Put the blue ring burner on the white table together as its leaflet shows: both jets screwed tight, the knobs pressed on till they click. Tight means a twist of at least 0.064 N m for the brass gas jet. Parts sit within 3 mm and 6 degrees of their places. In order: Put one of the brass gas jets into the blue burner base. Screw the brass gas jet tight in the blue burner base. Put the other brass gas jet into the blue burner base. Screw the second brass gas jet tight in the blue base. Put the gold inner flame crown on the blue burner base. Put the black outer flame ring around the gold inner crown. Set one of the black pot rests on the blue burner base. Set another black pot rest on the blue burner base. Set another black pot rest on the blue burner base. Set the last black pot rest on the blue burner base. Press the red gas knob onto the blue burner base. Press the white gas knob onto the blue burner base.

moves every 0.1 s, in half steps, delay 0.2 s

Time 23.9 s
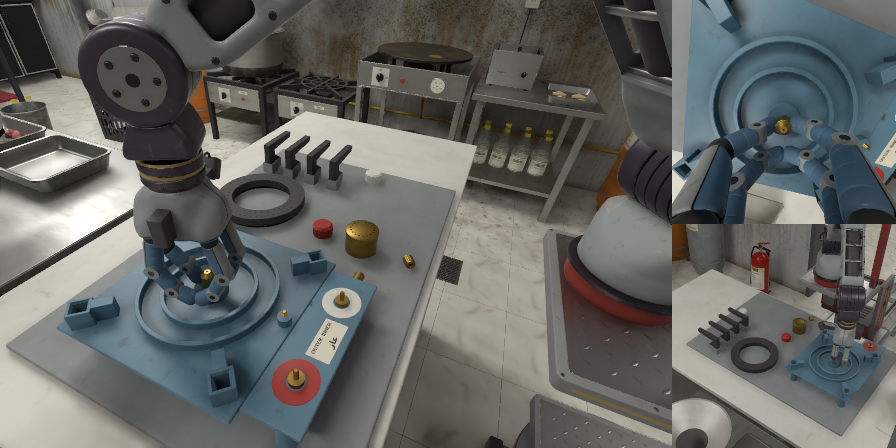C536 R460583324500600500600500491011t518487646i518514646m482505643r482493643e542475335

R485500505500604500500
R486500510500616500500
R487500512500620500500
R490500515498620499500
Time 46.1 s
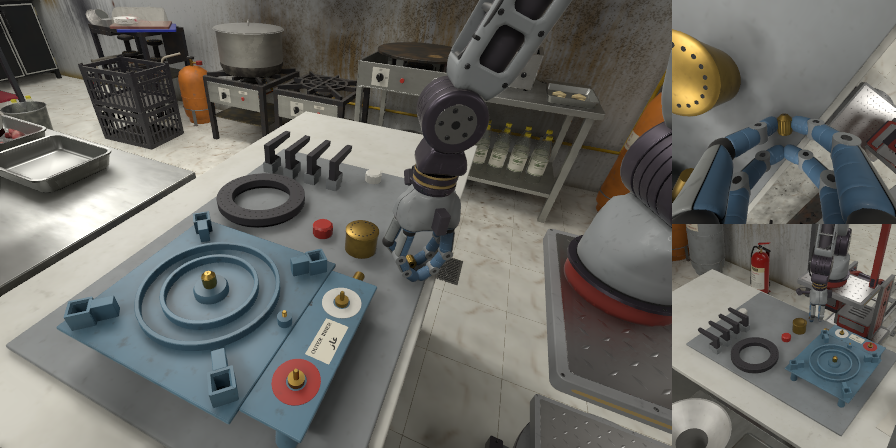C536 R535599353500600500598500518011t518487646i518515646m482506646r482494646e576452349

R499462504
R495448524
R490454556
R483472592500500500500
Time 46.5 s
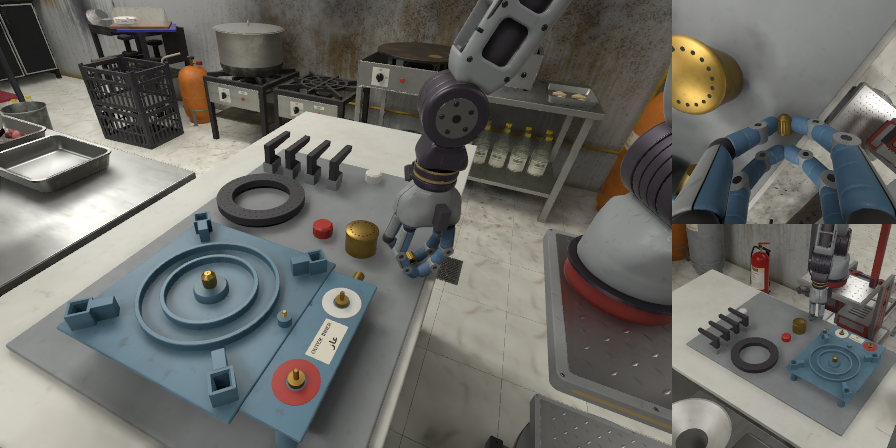C536 R534596353500600500598500518011t518487646i518515646m482506645r482494646e580450349

R478490616
R478510616
R483528598
R488540566
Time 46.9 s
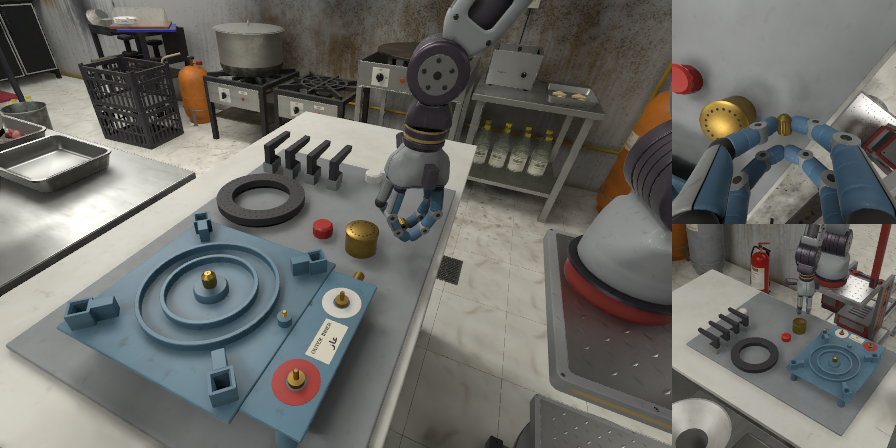C536 R531590369500600499598500518011t518487646i518515646m482506646r482494646e583450355

R494546534
R498538510
hold
hold
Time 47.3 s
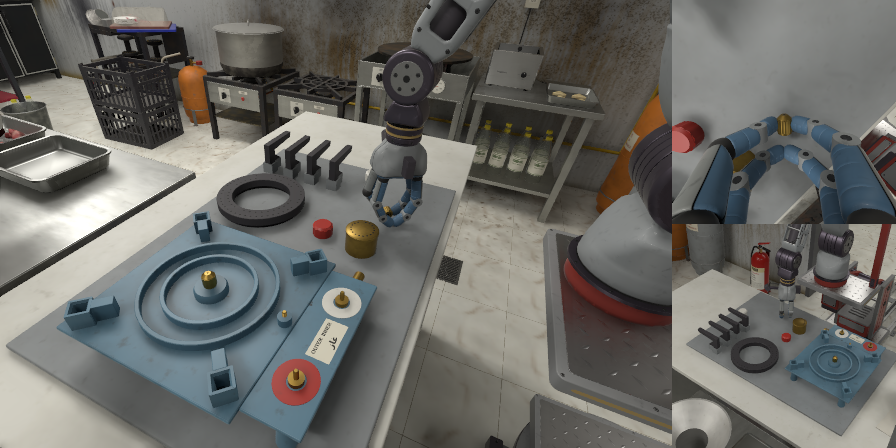C536 R528597384500600499598500518011t518487646i518515646m482506646r482494646e575454363

R501500498
hold
Rt500507497i500489496m500492496r500508496
Rt500502499i500496499m500497499r500503499
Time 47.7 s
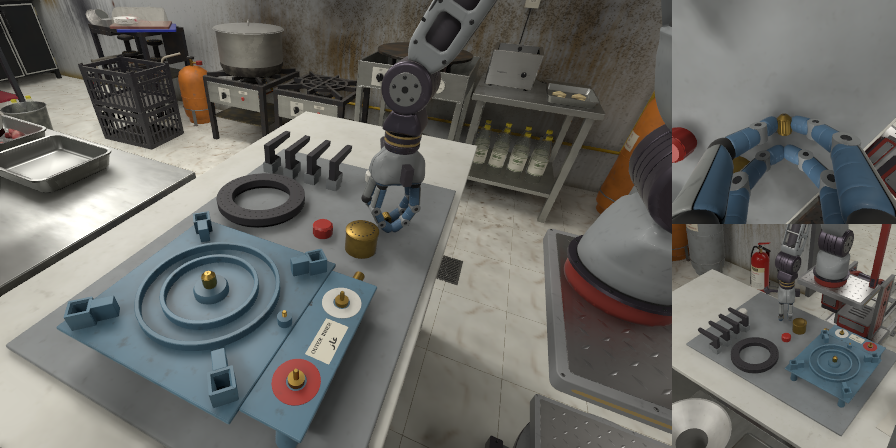C536 R528599384500600500598500518011t518487646i518515646m482506646r482494646e573455364

Rt500499500i500501500m500501500r500499500
hold
Rt500499500i500501500m500501500r500499500
Ri500501500r500499500
Rt500497500i500503500m500503500r500497500
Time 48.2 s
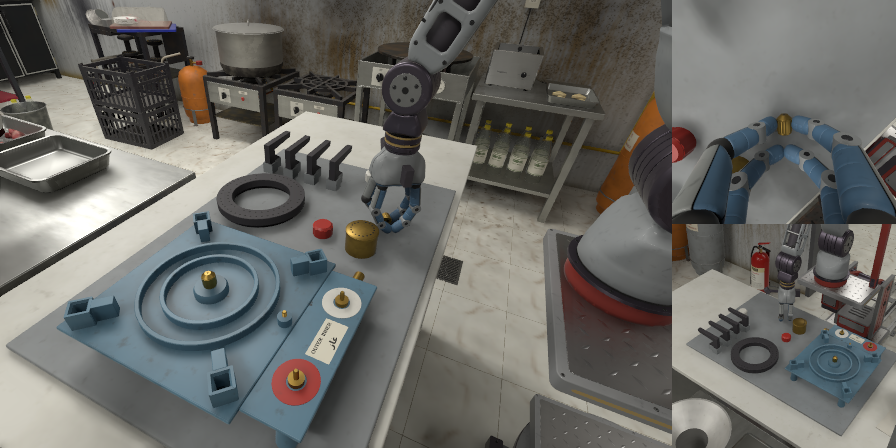C536 R528599384500600500598500518014t518486647i518516647m482507646r482493646e573455364

Rt500494500i500506500m500509500r500491500
Rt500494500i500506500m500512501r500489501
Rt500497500i500504500r500490501
Ri500501500
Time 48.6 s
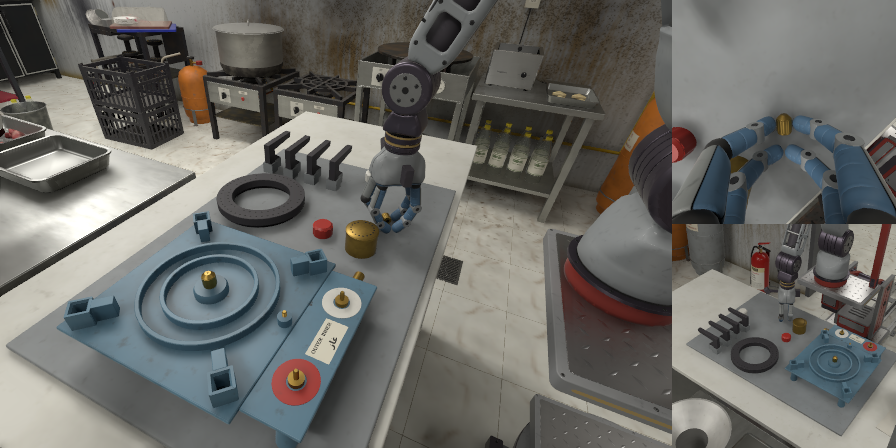C536 R528599384500600500598500518020t518483647i518519647m482510646r482490646e573455364

Ri500498500m500503500r500497500
hold
R500496500
R500490500
R500482500
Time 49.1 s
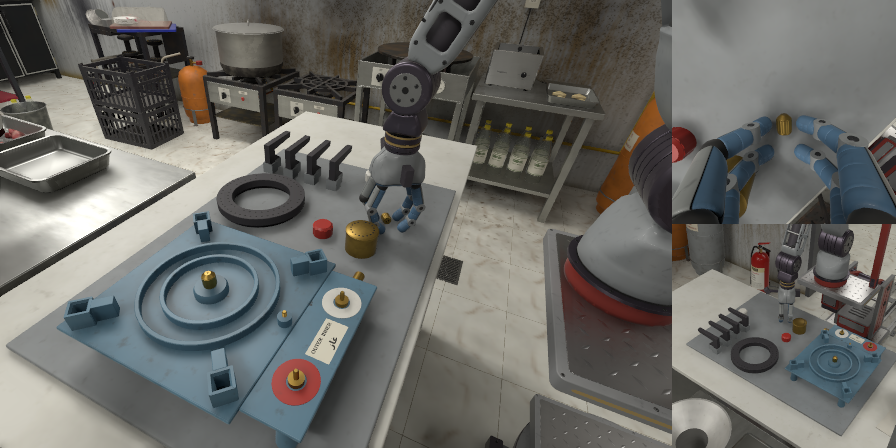C536 R528599384500600500598500518026t518480647i518521647m482520647r482480647e573455364

R500476500
R500472500
R500474500
R500482500
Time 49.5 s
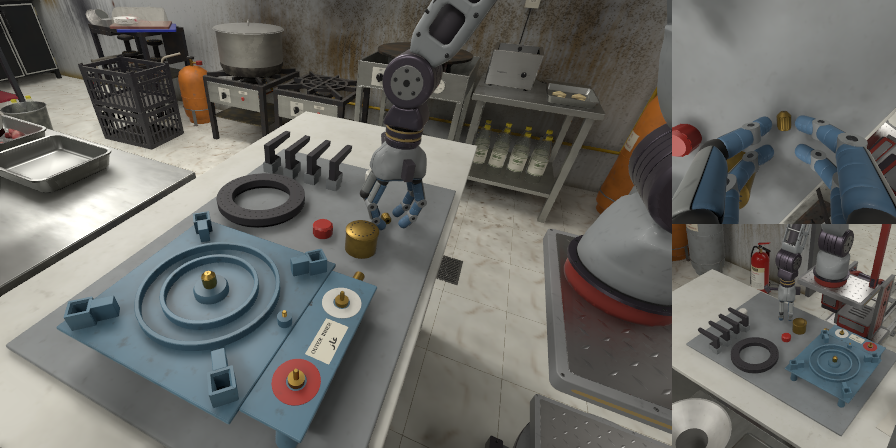C536 R528596384500600500598500518025t518480647i518521647m482520647r482480647e575454363

R500488500
hold
hold
hold
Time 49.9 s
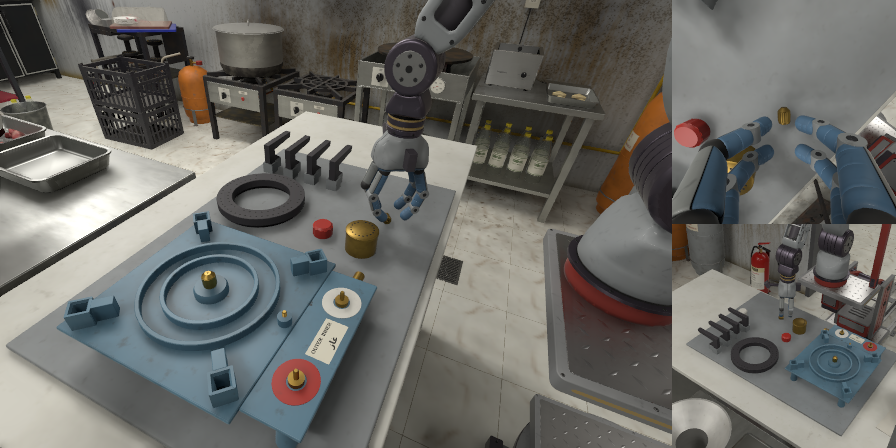C536 R528592384500600500598500518025t518480647i518521647m482520647r482480647e579452362

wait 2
R498492510
R497486520
R493488536
R491498546500498500500
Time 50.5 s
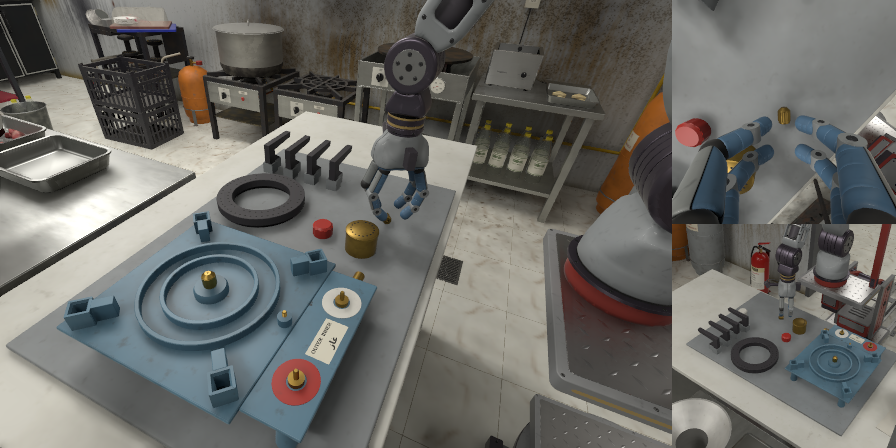C536 R528591385500600500598500518025t518480647i518521647m482520647r482480647e579452362

R492508540
R495510526
R498508512
hold
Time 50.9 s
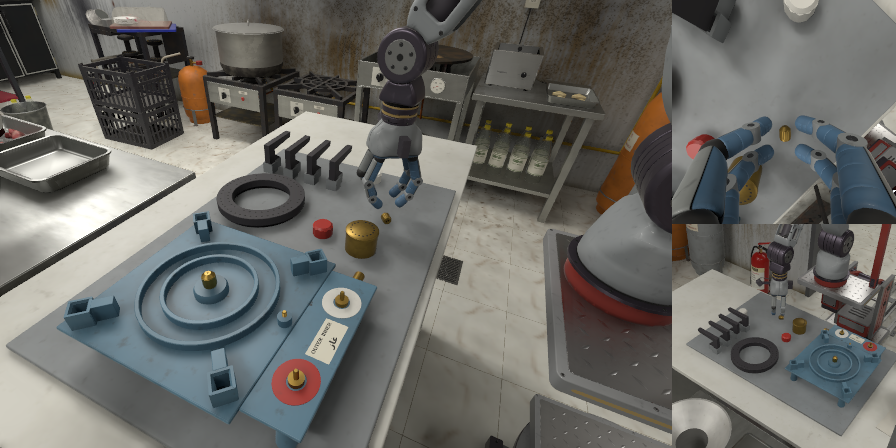C536 R527590392500600500598500519025t518480647i518521647m482520647r482480647e578453365

hold
hold
hold
R503518499
R504534500t500502500i500498500m500498500r500502500
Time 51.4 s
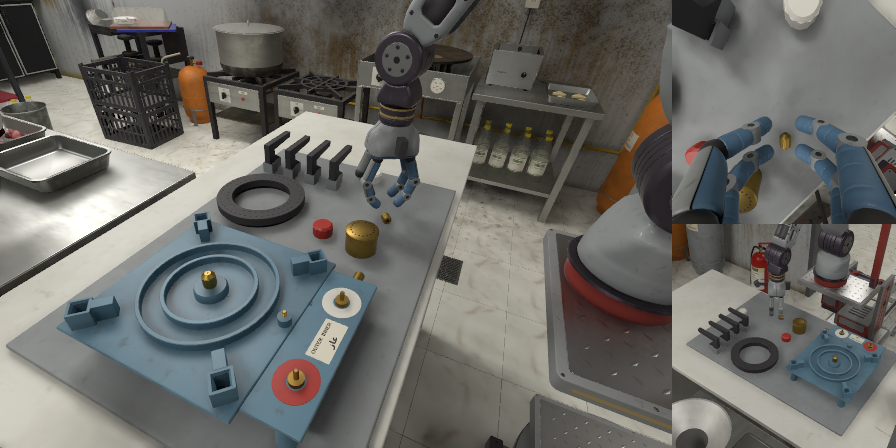C536 R526591394500600500598500519025t518480647i518521647m482520647r482480647e577454366

R503542499500502500500t500506500i500494500m500495500r500505500
R503534499r500505500
R501520498t500506500i500494500m500495500r500505500
R500508500t500506500i500494500m500495500r500505500
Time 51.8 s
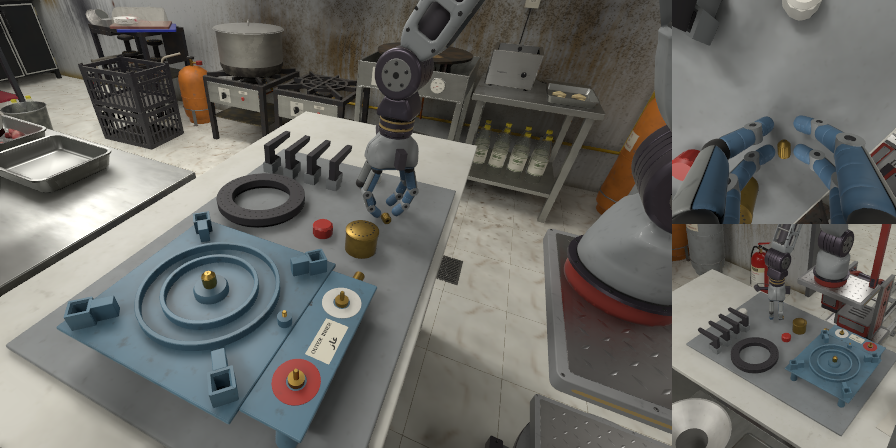C536 R527598394500600500598500518018t518483647i518518647m482518647r482482647e573456368

Rt500506500i500494500m500495500r500505500
Rt500506500i500494500m500500499r500501500
Rt500506500i500494500
Ri500494499m500500499r500500499
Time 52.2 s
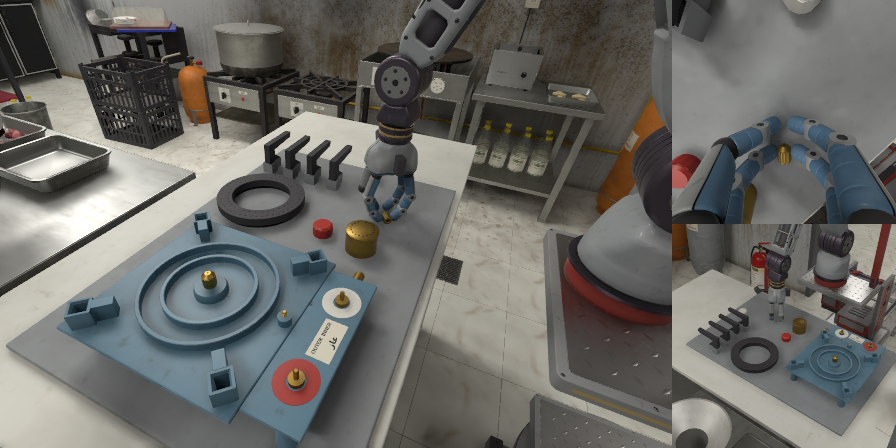C536 R527599394500600500598500518004t518490647i518511647m482515647r482485647e572457369

Rt500502499i500496498m500493499r500507498
Rt500505497i500492496m500488497r500512496
Rt500508495i500488493m500484494r500516494
hold
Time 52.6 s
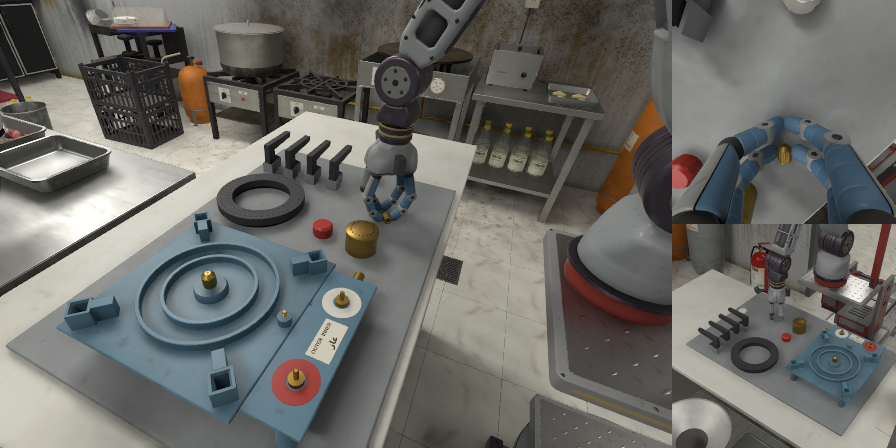C536 R527599394500600500598500518000t518494647i518507647m482515647r482486647e572457369

Rt500507496
Ri500489495
hold
R500486500500498500500t500505497i500491496m500487495r500513495
R498464499500496500500t500502499i500496498m500492497r500508497
R491450495500486500500t500500499i500498499m500494498r500506498
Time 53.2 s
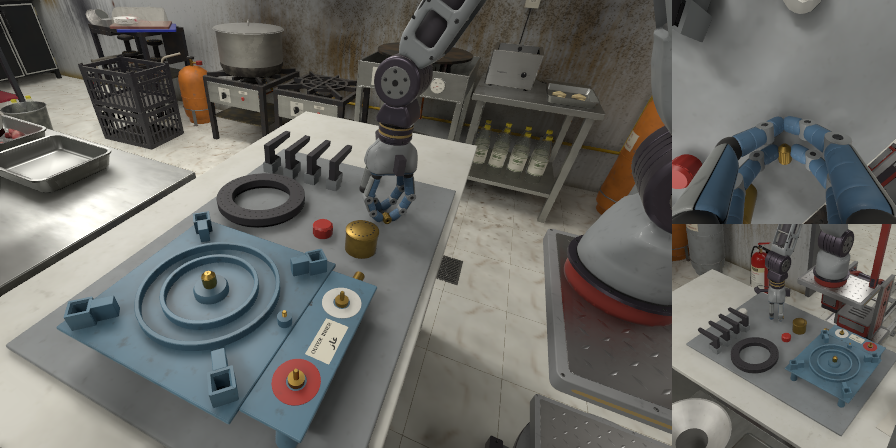C536 R527599394500600500598500518000t518495646i518506645m482514647r482487647e571457369

R481454489500470500500
R469466480500450500500i500498499
R459478474500434500500
R454486468500424500500t500502500
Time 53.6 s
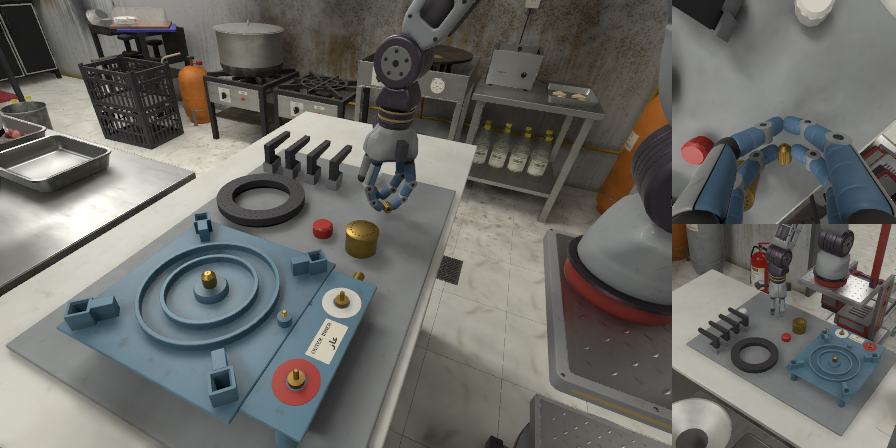C536 R525591392500600500596500529000t518493645i518506646m482515647r482486647e576454366

R453488465500420500500
R455488462500418500500
R455488462500418500500t500503499i500497499
R456488462499420502500
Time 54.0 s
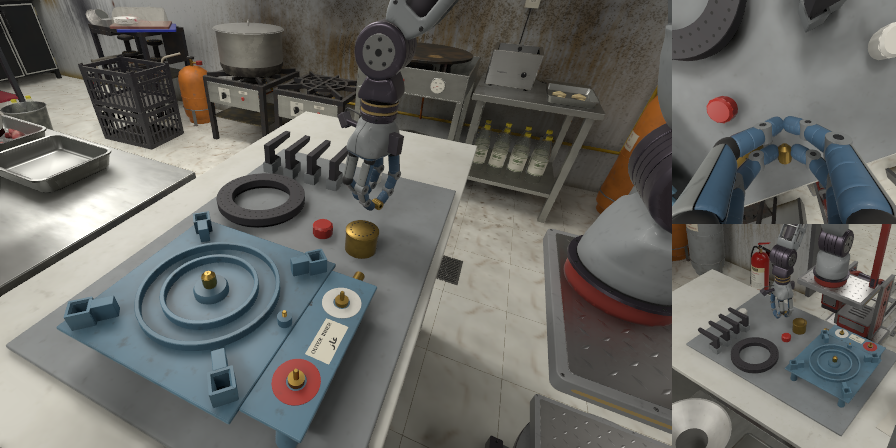C536 R517588386500600500570500571000t518493646i518507645m482515647r482486647e574454362

R459488461499420502500t500502499
R462488460500418500500
R462488460500418500500
R463488461500420500500
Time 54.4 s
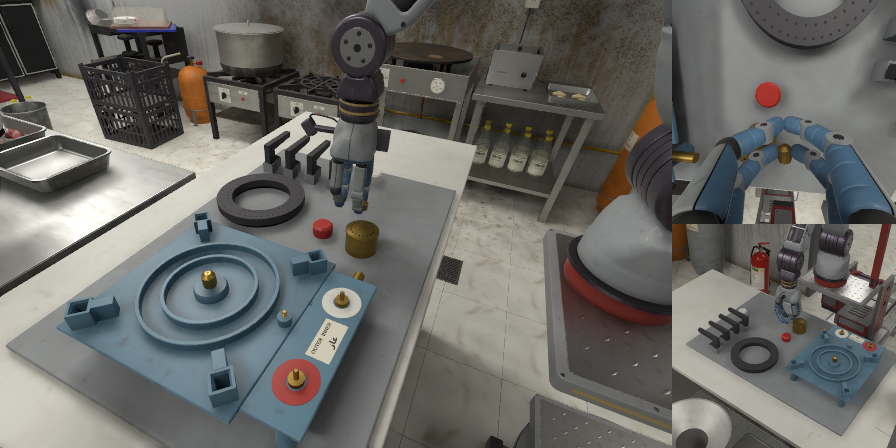C536 R508585378500600500520500598000t518494646i518507646m482515647r482486647e571455359

R466488460499420502500
R468486460499418502500
R469486463497418501500
R465484461493422508500
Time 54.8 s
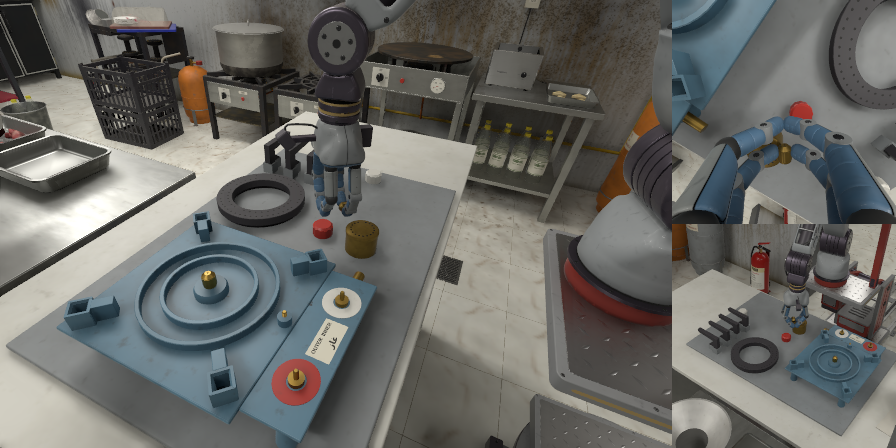C536 R500583370500600500464500593000t518494646i518507646m482515647r482486647e568456355

R461482462480428518500
R460476464464440527500
R458476469449458532500
R458476476437476536500
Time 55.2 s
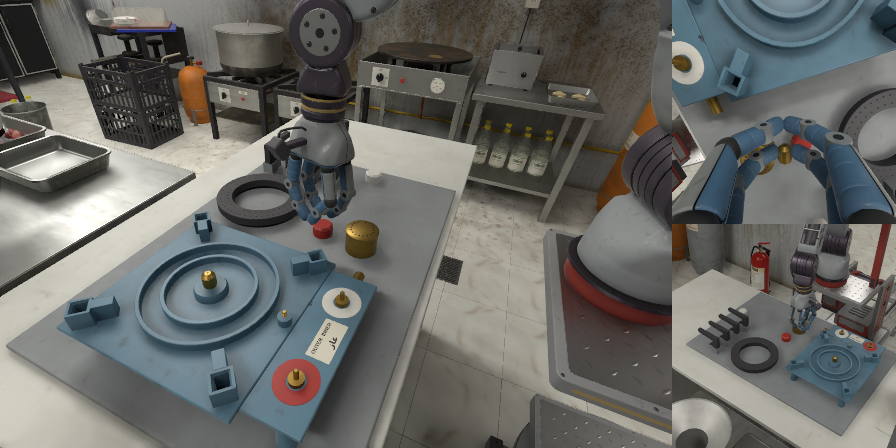C536 R493580362496600493420500560000t518493646i518507646m482515647r482486647e568456353

R458480482430490538500
R461480485428498539500
R461484485427502537500
R466492489434502533500
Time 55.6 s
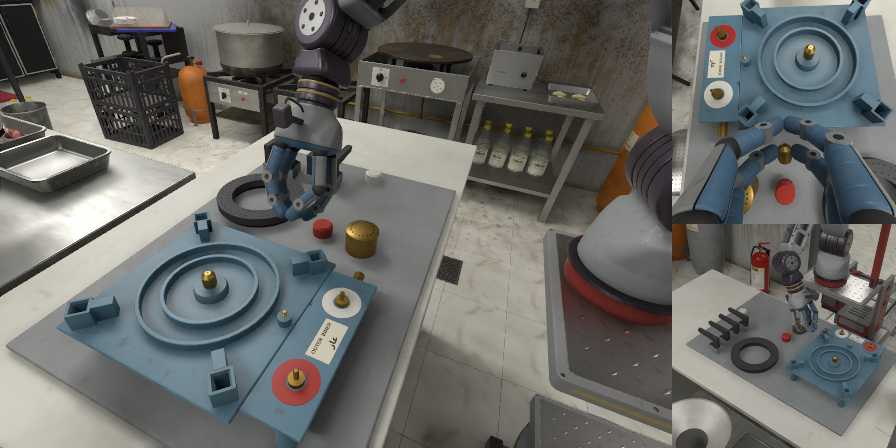C536 R485575355479586453409501542000t518493646i518507646m482515647r482486647e565458362

R471508493447502527500
R481524495463502518500
R490538498479500509500
R498536499490500503500
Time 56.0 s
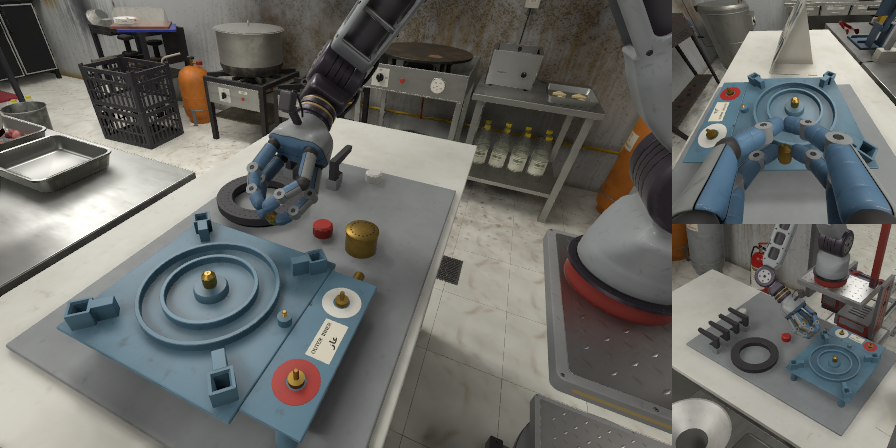C536 R478572351464551422409500542000t518493646i518507646m482515647r482486647e555467373

R500520500
hold
hold
hold
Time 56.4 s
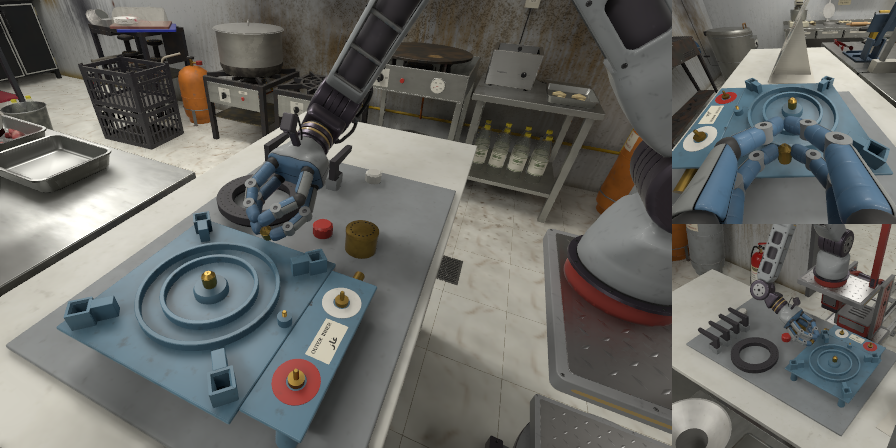C536 R476578350462542418409500542000t518493646i518507646m482515647r482486647e549474377

hold
R501508496
R500514494
R499518491
R499514491
R500510494
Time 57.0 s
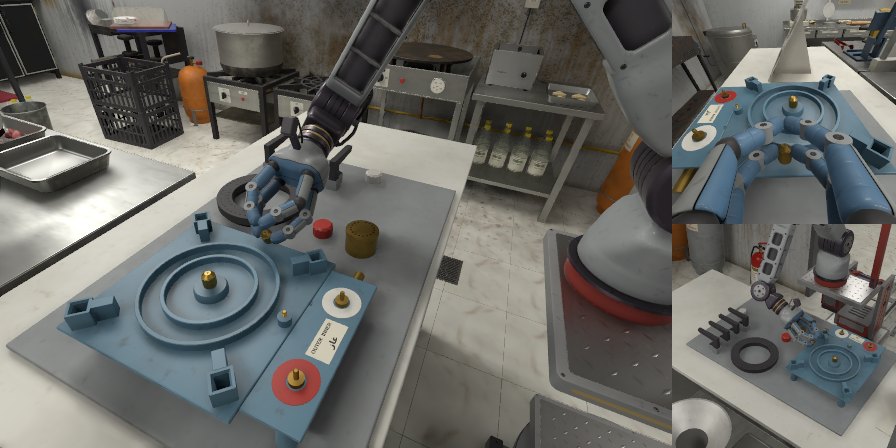C536 R476579350462542418409501542000t518493646i518507646m482515647r482486647e548475377

R501506498
R501504503
R504504506
R505504508
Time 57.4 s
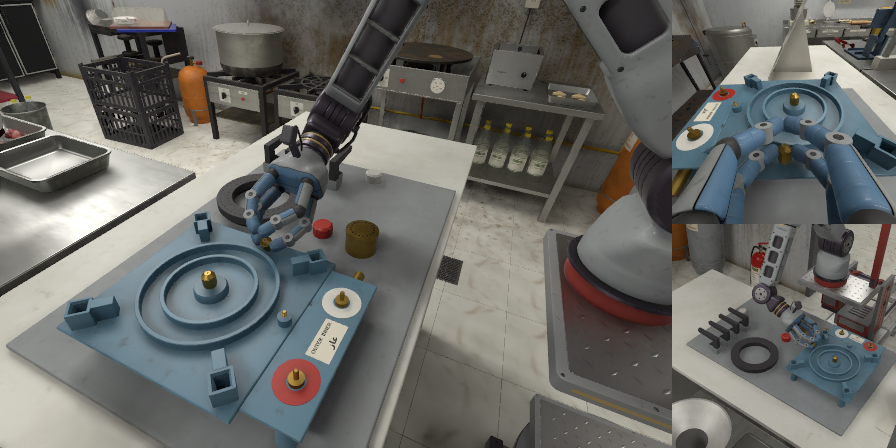C536 R476582348462542418409500542000t518493646i518507646m482515647r482486647e547476377

R505506508
hold
hold
hold
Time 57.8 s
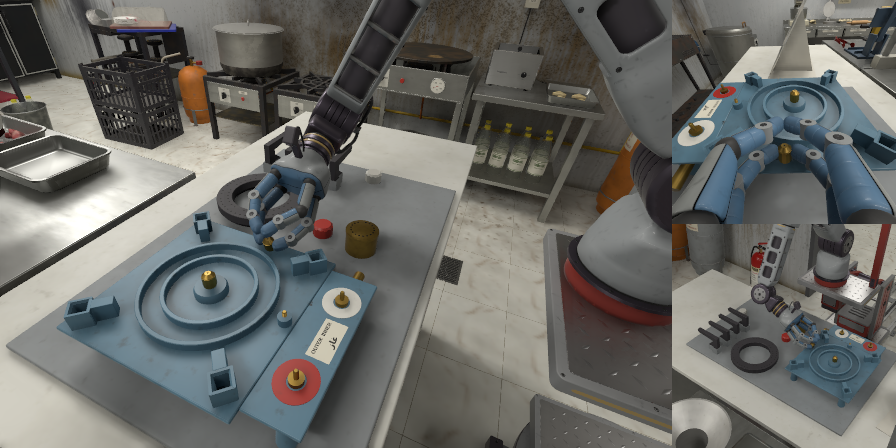C536 R477582350462542418409500542000t518493646i518507646m482515647r482486647e547477378

hold
R499500502i500498499m500494498r500506498
R499498502503500499500t500496500i500503500m500498499r500501499
R501496503515500493500t500489501i500511501m500504500r500495500
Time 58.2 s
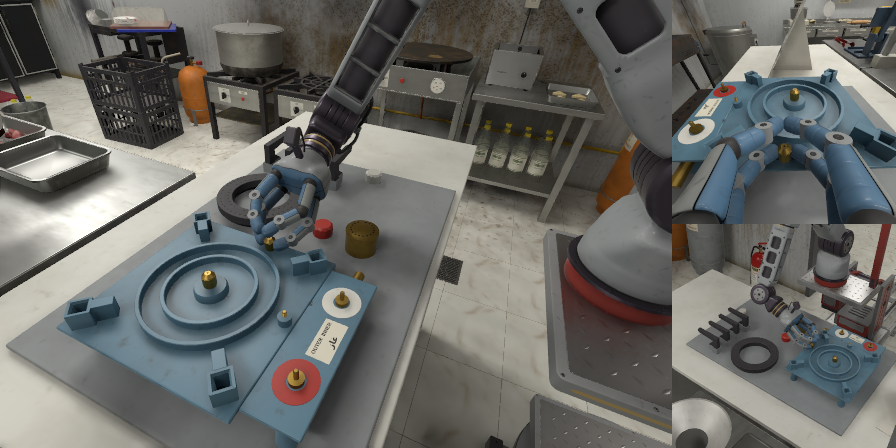C536 R477583350462542418409500542000t518493646i518507646m482514647r482487647e547477379

R501496503533500485500t500486501i500514501m500507500r500492500
R503496503552500475500i500512501m500507500r500492500
R503498503566500467500t500494500r500495500
R503498503573500463500m500502500
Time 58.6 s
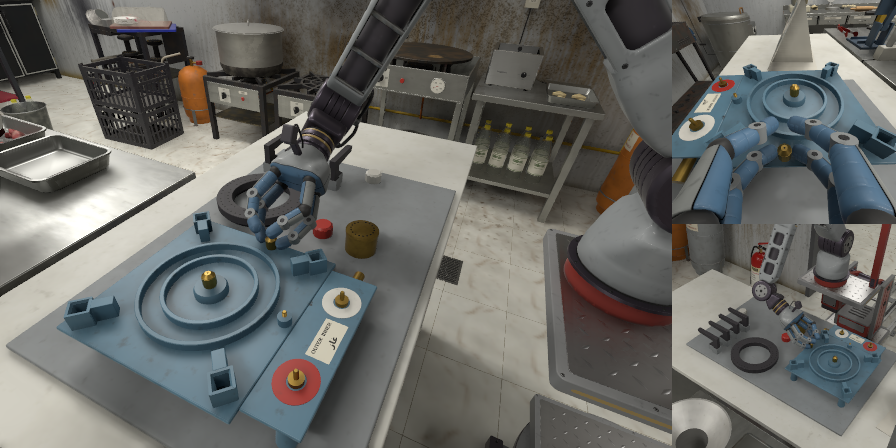C536 R477583351464553423409500542014t518484647i518515646m482517647r482483647e550473375

R499502502573500465500
R498506499570500466500
R499510497566500467500
R499510497557502472500
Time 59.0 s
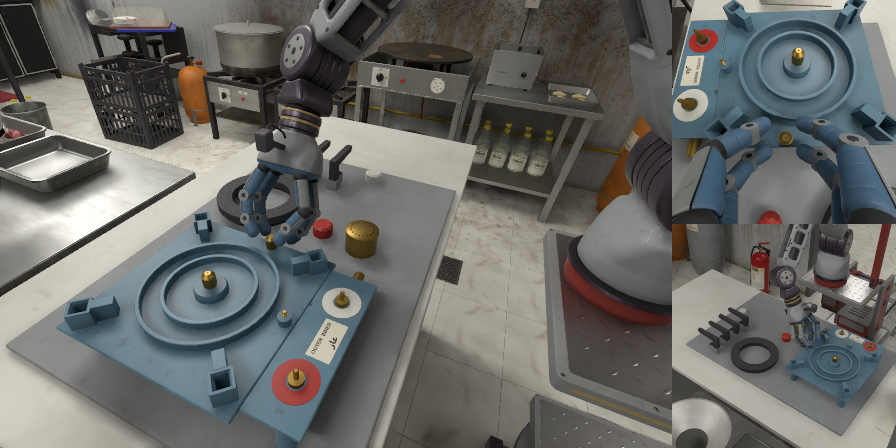C536 R478584353480588457409500542027t518478647i518521647m482522647r482478647e557463361

R498510499544502480500
R500508500526500486500
R500504500513500494500
hold
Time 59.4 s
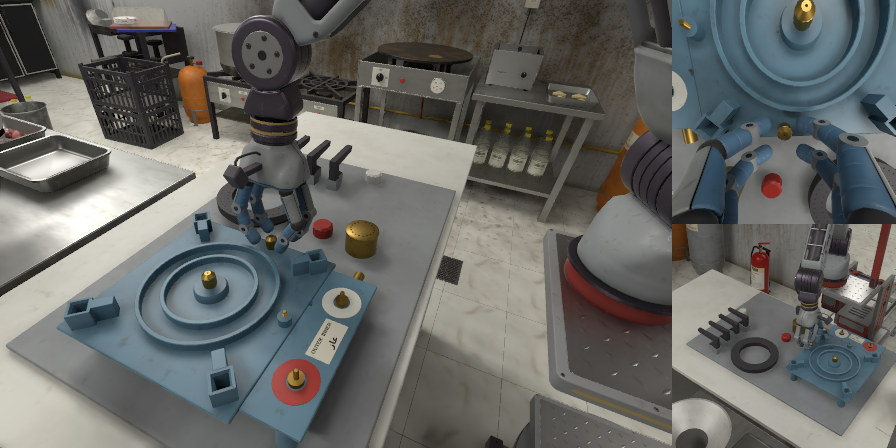C536 R478586354497600494410500543027t518478647i518521647m482522647r482478647e554464350

hold
hold
R504502508t500502500i500498500m500498500r500503500
R506502517t500506500i500495500m500494500r500506500
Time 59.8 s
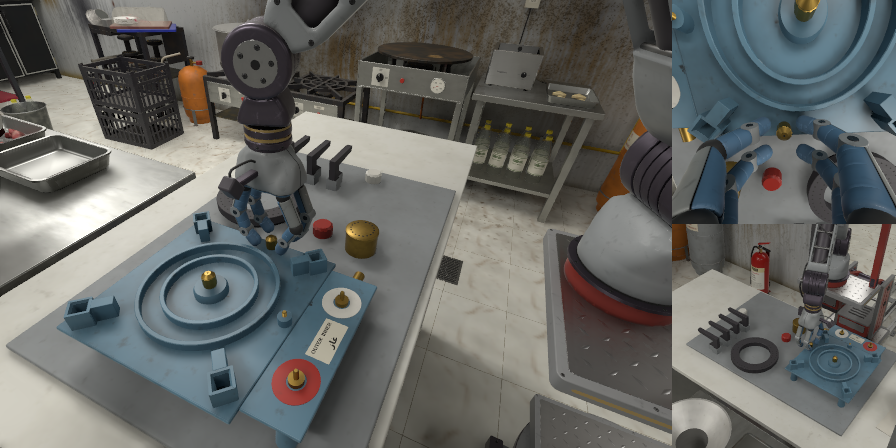C536 R478586354499600500410499543027t518478647i518521647m482522647r482478647e553465349

R505502515499500497500t500509500i500495500m500491500r500509500
R502500507t500505500i500495500m500495500r500506500
R499500502500500500500t500505500i500495500m500494500r500506500
Ri500494500m500496500
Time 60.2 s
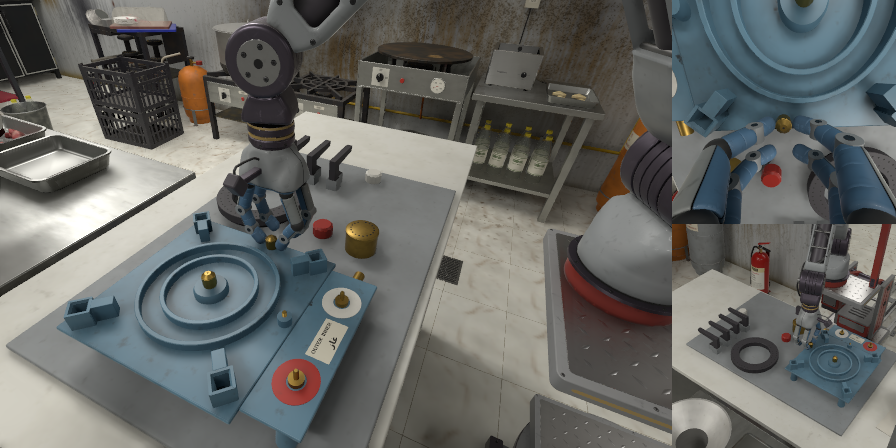C536 R479586356500600500410501543016t518485647i518517647m482516647r482484647e553465350

Rt500503498i500496498m500496498r500504498
Rt500507497i500490496m500491496r500509496
Rt500511495i500484492m500487493r500514493
Ri500484493m500488494
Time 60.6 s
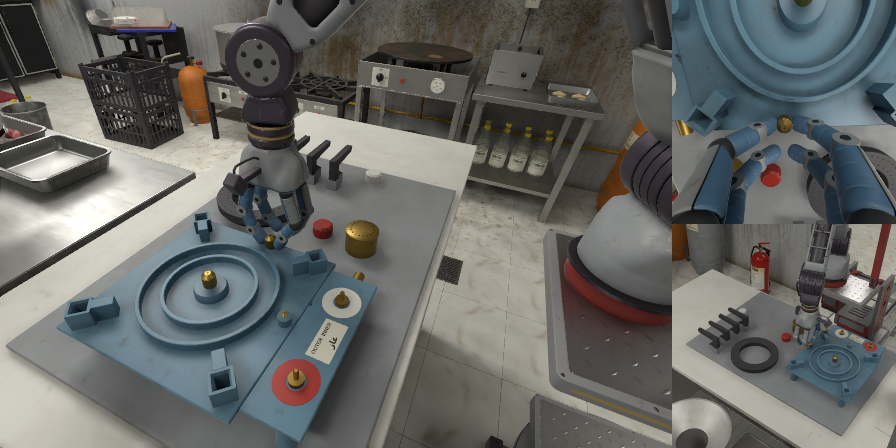C536 R479586356500600500410500543013t518486647i518515647m482511646r482489646e553465350

Rt500512496i500483493m500490496r500510496
R501486498500498500500t500512495
R501462498
R500448489500486500500
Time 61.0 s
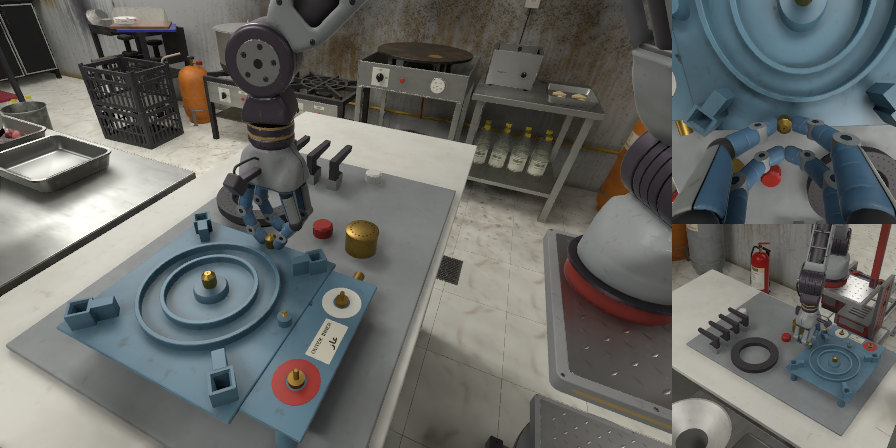C536 R479586356500600500410500543011t518487646i518514646m482506643r482494644e553465350

R502456477500468500500
R502474460500448500500
R503486448500432500500
R502494437500420500500
